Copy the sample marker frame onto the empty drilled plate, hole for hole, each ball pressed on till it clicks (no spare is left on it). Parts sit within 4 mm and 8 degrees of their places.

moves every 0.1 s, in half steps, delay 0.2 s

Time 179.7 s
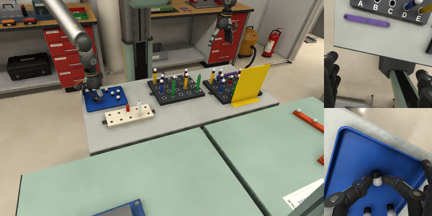C541 R419664463496600508422492562014t500483645i523577645m500514646r477587641e377544492 L593619554500600500413500451126t500576645i523426647m500426647r477426647e618518617

Rr500501499
Rt500499500m500501500
Rt500499500r500499501
Rt500495500i500502499m500505500
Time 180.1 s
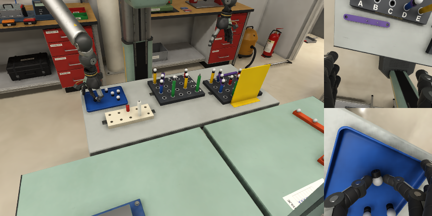C541 R419664463496600508422492562017t500481645i523577645m500516647r477587641e377544492 L593619554500600500413500451126t500576645i523426647m500426647r477426647e618518617

Rt500493500i500512494m500508500r500508494
R501496502i500514492
R501494502t500497500i500517490r500513490
R499490503i500515490r500512491
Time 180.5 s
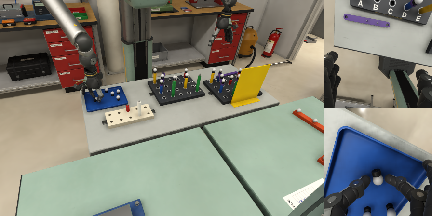C541 R419664463496600508422492562029t500476645i523586641m500522647r477589640e377544492 L593619554500600500413500451126t500576645i523426647m500426647r477426647e618518617

R499488503i500511492
R499488503i500507495r500504497
R499488503r500504497
R498486501
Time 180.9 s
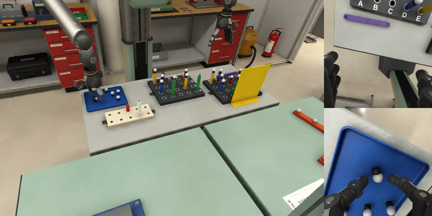C541 R419662463496600508422492562031t500475645i523600631m500524647r477600632e376544493 L593619554500600500413500451126t500576645i523426647m500426647r477426647e618518617

R500486500
R501486502495500503500i500501499
R502486504488502508500e503490497
R503486505483504515500
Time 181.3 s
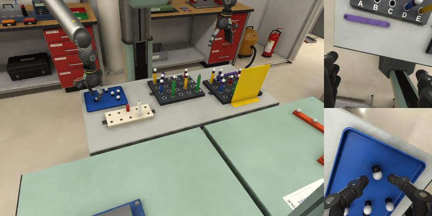C541 R419659463495600506422493562031t500475645i523602630m500524647r477602630e375543494 L593619554500600500413500451126t500576645i523426647m500426647r477426647e618518617

R503486507476504520500
R506490508472504524500
R504494509472506524500
R504500509472506524500
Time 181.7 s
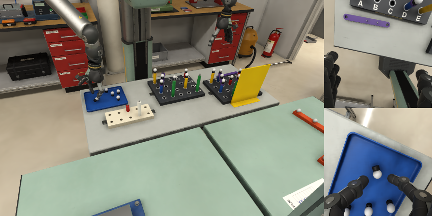C541 R419657463484598492424493565031t500475645i523602629m500524647r477602629e376541493 L593619554500600500413500451126t500576645i523426647m500426647r477426647e618518617

R504508509472506526500
R504512509475504523500
R505514506480504518500
R502510504486504513500
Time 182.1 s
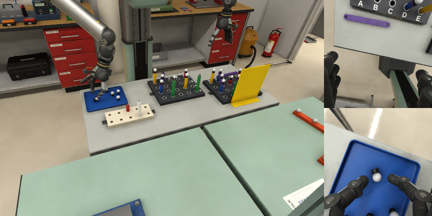C541 R420658464466590474428493569031t500475645i523602629m500524647r477602629e386544486 L593619554500600500413500451126t500576645i523426647m500426647r477426647e618518617

hold
hold
R497498503498500501500
hold
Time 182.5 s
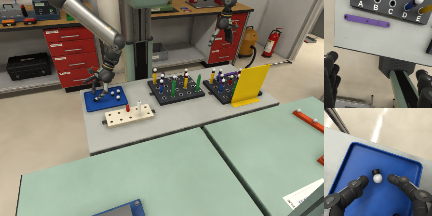C541 R420659464459585467430493571031t500475645i523602629m500524647r477602629e397549481 L593619554500600500413500451126t500576645i523426647m500426647r477426647e618518617

hold
hold
R499508498
R497516497
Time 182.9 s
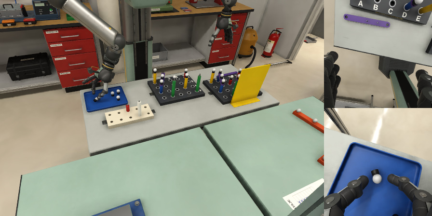C541 R420659464458584466430494571031t500475645i523602629m500524647r477602629e397549481 L593619554500600500413500451126t500576645i523426647m500426647r477426647e618518617

R497518497
R497516499
R499514503
R499510503
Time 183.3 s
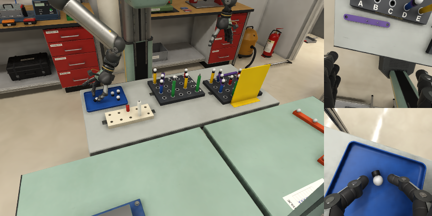C541 R419663463458584466430494571031t500475645i523602629m500524647r477602629e398551481 L593619554500600500413500451126t500576645i523426647m500426647r477426647e618518617

R499506503
R499504503t500499500
hold
hold
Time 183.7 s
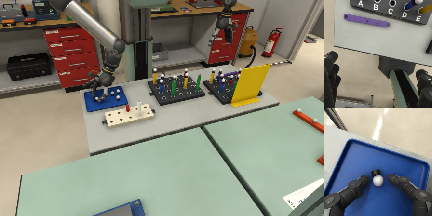C541 R420664463458584466430494571031t500475645i523602629m500524647r477602629e398551481 L593619554500600500413500451126t500576645i523426647m500426647r477426647e618518617

Rt500503501m500496500
R499502503t500504501m500494500
hold
Rt500505500m500494500
Rt500506500m500494500
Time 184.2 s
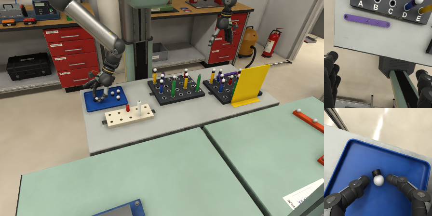C541 R420664463459584466430494571026t500477645i523602629m500520647r477602629e398551481 L593619554500600500413500451126t500576645i523426647m500426647r477426647e618518617

Rt500506500m500494500
Rt500506500m500494500
Rt500504500m500497500
Rt500509497i500498502m500488495r500498502
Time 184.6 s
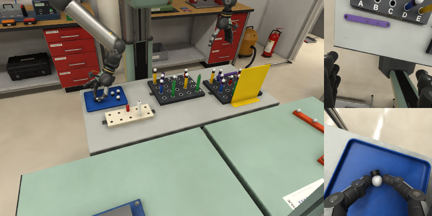C541 R420664463459584466430494571016t500480646i523602629m500515647r477602629e398551481 L593619554500600500413500451126t500576645i523426647m500426647r477426647e618518617

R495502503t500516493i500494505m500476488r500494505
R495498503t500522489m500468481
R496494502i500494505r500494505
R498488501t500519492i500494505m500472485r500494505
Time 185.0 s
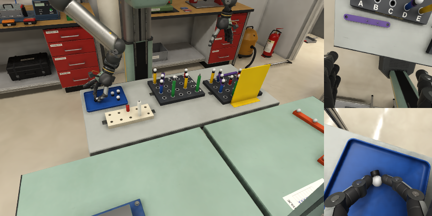C541 R420664464458584466430494571012t500483645i523598633m500513647r477598633e398551481 L593619554500600500413500451126t500576645i523426647m500426647r477426647e618518617

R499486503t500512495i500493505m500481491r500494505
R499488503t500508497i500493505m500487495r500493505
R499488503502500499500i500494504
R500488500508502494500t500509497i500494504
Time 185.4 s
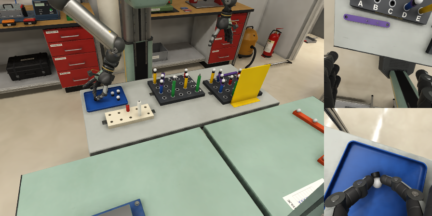C541 R419662464458584466430494571009t500484644i523592638m500511646r477593638e397550481 L593619554500600500413500451126t500576645i523426647m500426647r477426647e618518617

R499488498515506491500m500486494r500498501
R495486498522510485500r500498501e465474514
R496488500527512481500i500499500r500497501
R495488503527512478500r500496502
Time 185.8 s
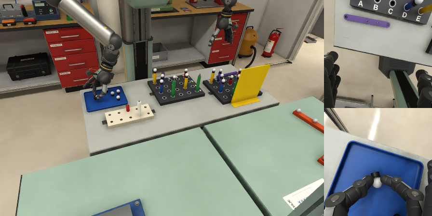C541 R419660464462589475432491572010t500484644i523586642m500511646r477588640e393548482 L593619554500600500413500451126t500576645i523426647m500426647r477426647e618518617

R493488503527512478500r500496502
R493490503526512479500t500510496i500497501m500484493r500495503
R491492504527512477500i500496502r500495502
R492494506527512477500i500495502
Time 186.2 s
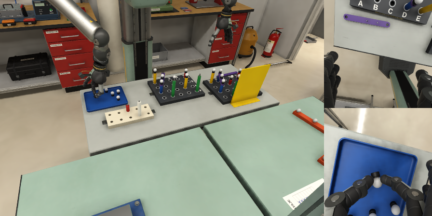C541 R419658464475597497437486576010t500484645i523585642m500511646r477584642e384543487 L593619554500600500413500451126t500576645i523426647m500426647r477426647e618518617

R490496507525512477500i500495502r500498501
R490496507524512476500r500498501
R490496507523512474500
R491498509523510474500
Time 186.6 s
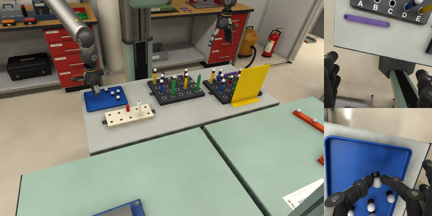C541 R417657466496598520442481579010t500484644i523579645m500511646r477580644e377543492 L593619554500600500413500451126t500576645i523426647m500426647r477426647e618518617

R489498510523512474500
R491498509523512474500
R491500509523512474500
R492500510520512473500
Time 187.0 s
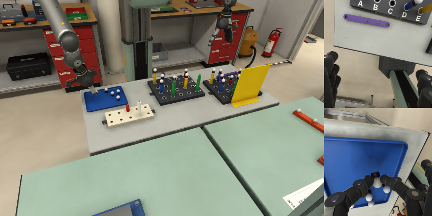C541 R416657468514593534445479581010t500484644i523578645m500511646r477578645e375543493 L593619554500600500413500451126t500576645i523426647m500426647r477426647e618518617

R490502511520512473500
R490504511520512471500
R492506510520512471500
R493508510520512471500
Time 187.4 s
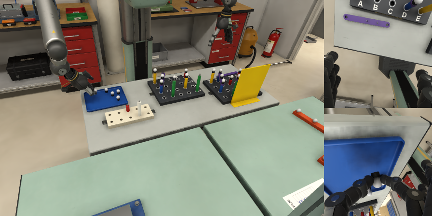C541 R415657470536581546448476582010t500484644i523578645m500511646r477578645e376547493 L593619554500600500413500451126t500576645i523426647m500426647r477426647e618518617

R495508509517510470500
R496508506514508474500
R496510506510508480500e530536488
R500510504e514522498
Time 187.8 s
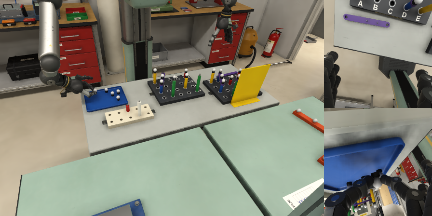C541 R414659471556564552450476583010t500484644i523578645m500511646r477578645e382554490 L593619554500600500413500451126t500576645i523426647m500426647r477426647e618518617

R500508504503502497500e510512498
R502502504e507506497
Re505504497
hold
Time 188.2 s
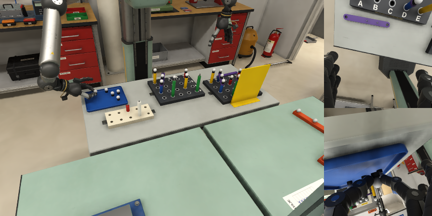C541 R414661471562557553451476584010t500484644i523578645m500511646r477578645e386559489 L593619554500600500413500451126t500576645i523426647m500426647r477426647e618518617

hold
hold
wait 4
R500508504
R500516504
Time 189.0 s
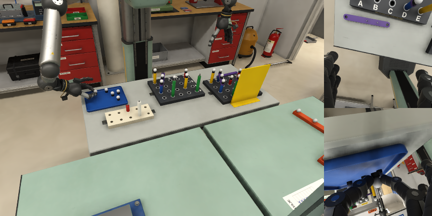C541 R414661471562558553451476584010t500484644i523578645m500511646r477578645e386559489 L593619554500600500413500451126t500576645i523426647m500426647r477426647e618518617

R500514504
R501508502
R501506502
R501504502
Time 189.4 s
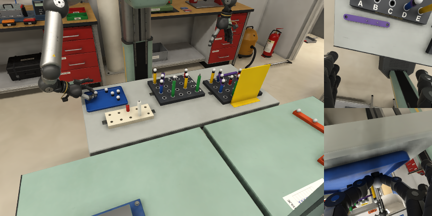C541 R413664471562558553451476584010t500484644i523578645m500511646r477578645e388562489 L593619554500600500413500451126t500576645i523426647m500426647r477426647e618518617

Rt500511496m500483492
Rt500512495m500480490
Rt500511496m500486493
Rt500496502i500525484m500507504r500524484
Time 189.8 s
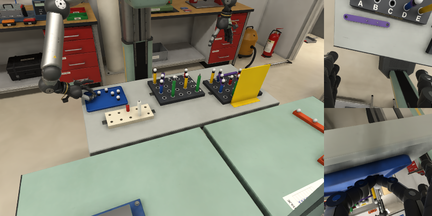C541 R414665471562558553451476584000t500489643i523578645m500502643r477578645e388563489 L593619554500600500413500451126t500576645i523426647m500426647r477426647e618518617

Rt500499502m500503504
Rt500500502r500521486
Rt500502501m500499501
Rt500503501i500502498
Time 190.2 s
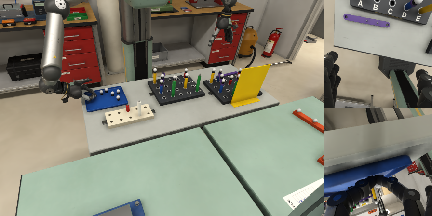C541 R414665471562558553451476584000t500488643i523595635m500505645r477594636e388563489 L593619554500600500413500451126t500576645i523426647m500426647r477426647e618518617

R502496504497500503500t500497501m500507500
R504488505492500510500t500492500m500510500
R505482506489500518500t500488500m500513500
R508480507485500525500t500487500m500513500
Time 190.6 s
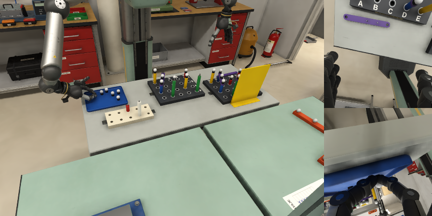C541 R414664471561560552451476584001t500489645i523602629m500508646r477603629e385560490 L593619554500600500413500451126t500576645i523426647m500426647r477426647e618518617

R512480508481500526500t500488500m500513500
R513480509480500527500t500491500
R512482508480500529500
R515484508480500529500
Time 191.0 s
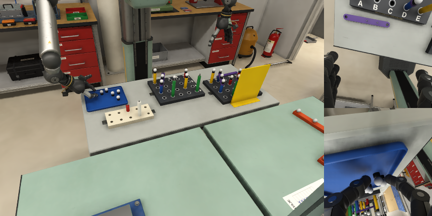C541 R415661472550573545455478586026t500477645i523602629m500521646r477603629e374552495 L593619554500600500413500451126t500576645i523426647m500426647r477426647e618518617

R515484508480500527500
R514484511480500527500m500501500
R514484511480500529500
R515486513480500527500
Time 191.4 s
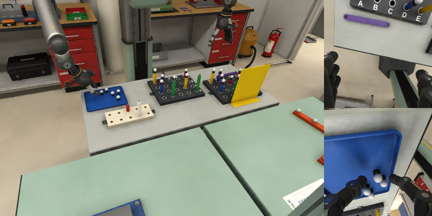C541 R418659474533588533459482589037t500472645i523602629m500526646r477603629e367546501 L593619554500600500413500451126t500576645i523426647m500426647r477426647e618518617

R515488513480500527500
R515490513480500527500
R516494510480498524500
R513502509483498521500
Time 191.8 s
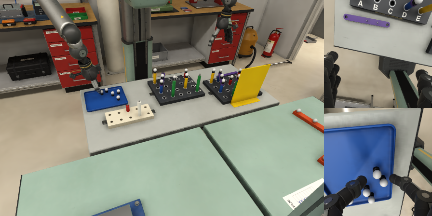C541 R420656476511598517462488592038t500472645i523602629m500527646r477603629e365544503 L593619554500600500413500451126t500576645i523426647m500426647r477426647e618518617

R509506509489500514500
hold
R499500503
hold
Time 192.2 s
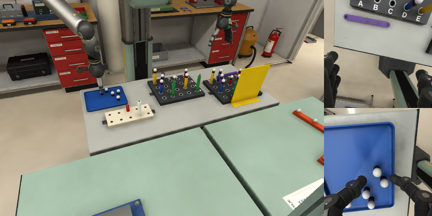C541 R423656477498600507462493592038t500472645i523602629m500527646r477603629e368545500 L593619554500600500413500451126t500576645i523426647m500426647r477426647e618518617

hold
hold
R501520502501500502500t500501500m500499500
R502538504t500505500m500495500
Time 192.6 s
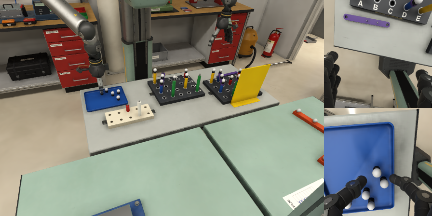C541 R422656477498600506462493592038t500472645i523602629m500527646r477603629e368545500 L593619554500600500413500451126t500576645i523426647m500426647r477426647e618518617

R502528504t500508500m500492500
R499512503t500511500m500490500
Rt500506500m500495500
Rt500510497i500498502m500485495r500498501
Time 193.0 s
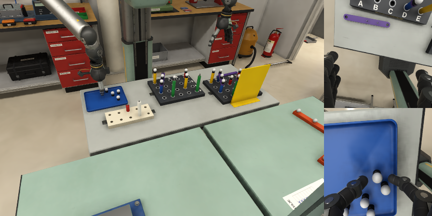C541 R423662477497600507462492592031t500475645i523602629m500523646r477603629e370547498 L593619554500600500413500451126t500576645i523426647m500426647r477426647e618518617

Rt500501500i500501500m500499500r500499500
Rr500501499
Rt500514495i500497502m500481492r500499501
R501496502t500527486i500495504m500461476r500496503
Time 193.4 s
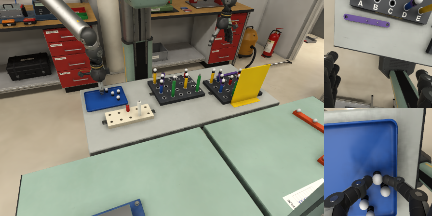C541 R423662477497600507462492592015t500482644i523602630m500515645r477601631e370547498 L593619554500600500413500451126t500576645i523426647m500426647r477426647e618518617

R501484502t500536478i500493505m500452463r500494505
R506468504t500533480i500495504m500455467r500494505
R523454511t500532481i500496503m500456468r500494505
R544446519t500530483i500498501m500457470r500493505
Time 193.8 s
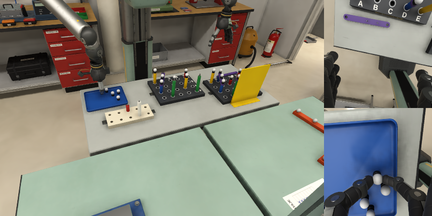C541 R423661477497600507462492592012t500484644i523595636m500514645r477598632e370547498 L593619554500600500413500451126t500576645i523426647m500426647r477426647e618518617

R566446524i500498501m500458471r500493504
R582450530t500529484m500458472r500493504e543494460
R591454535m500459472r500493504
R595458538t500528484r500493504
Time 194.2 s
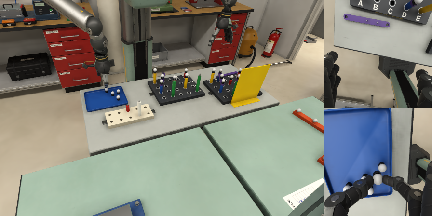C541 R431651480497600507462493592011t500485644i523587641m500514645r477591638e372545496 L593619554500600500413500451126t500576645i523426647m500426647r477426647e618518617

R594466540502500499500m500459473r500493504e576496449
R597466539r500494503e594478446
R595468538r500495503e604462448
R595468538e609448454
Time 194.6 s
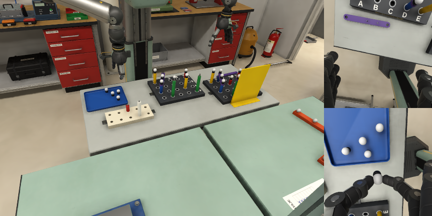C541 R454641489497600506462493592011t500485644i523584643m500514645r477582643e391543483 L593619554500600500413500451126t500576645i523426647m500426647r477426647e618518617

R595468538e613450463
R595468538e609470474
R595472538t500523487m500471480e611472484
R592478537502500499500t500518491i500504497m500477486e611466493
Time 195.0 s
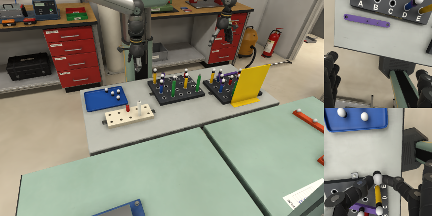C541 R472635495497600506463493592000t500491641i523584643m500502641r477579645e410535476 L593620554500600500413500451126t500576645i523426647m500426647r477426647e618518617

R592486537t500493504i500518486m500511506r500524484e605478498
R557494524t500493504i500515489r500519488
R518498509t500494503i500514489
R496500502r500509492
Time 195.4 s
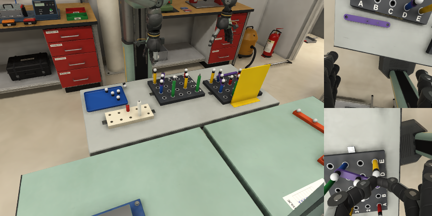C541 R495630503496600506463493592000t500490643i523589640m500505643r477588640e436529474 L593619554500600500413500451126t500576645i523426647m500426647r477426647e618518617

Ri500505496
R496498500r500505496
Rr500502499
Ri500504497
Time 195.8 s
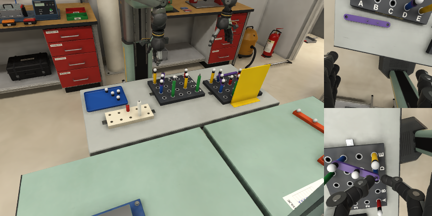C541 R496630503497600506463493593010t500485645i523596635m500513646r477600631e436529474 L593619554500600500413500451126t500576645i523426647m500426647r477426647e618518617

Ri500504496
hold
hold
Rr500501499
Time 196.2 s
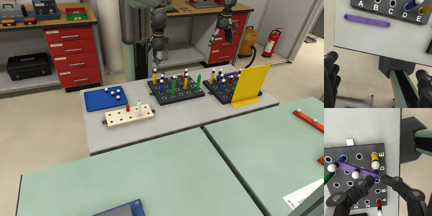C541 R496630503497600506463493592010t500485645i523600632m500513646r477602629e436529474 L593620554500600500413500451126t500576645i523426647m500426647r477426647e618518617

hold
hold
hold
hold
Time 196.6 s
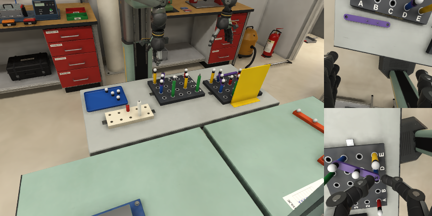C541 R496630503497600506463493592010t500485645i523602629m500513646r477603629e436529474 L593619554500600500413500451126t500576645i523426647m500426647r477426647e618518617

hold
hold
hold
hold
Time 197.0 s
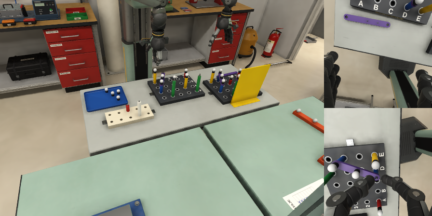C541 R496630503497600506463493592010t500485645i523602629m500513646r477603629e436529474 L593619554500600500413500451126t500576645i523426647m500426647r477426647e618518617

hold
hold
hold
hold
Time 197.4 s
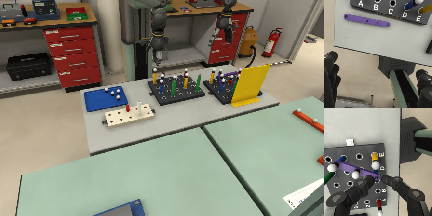C541 R496630503497600506463493592010t500485645i523602629m500513646r477603629e436529474 L593619554500600500413500451126t500576645i523426647m500426647r477426647e618518617

hold
R486502504499500503500t500498500m500502500
R470506507496500506500t500494500m500506500
R451510507494500507500t500491500m500509500
R434514509494500507500t500489500m500511500e478498499
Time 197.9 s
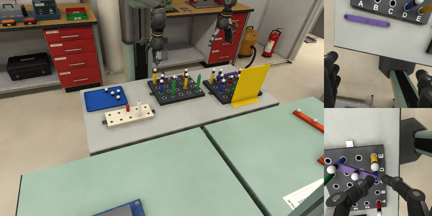C541 R493631504494600505463493593013t500484645i523602629m500515646r477603629e436530474 L593619554500600500413500451126t500576645i523426647m500426647r477426647e618518617

R418518514495500509500t500490500m500510500e476486500
R409522513493500510500e474490501
R407522512493500510500e465506501
R405520513493500510500m500501500e461514501
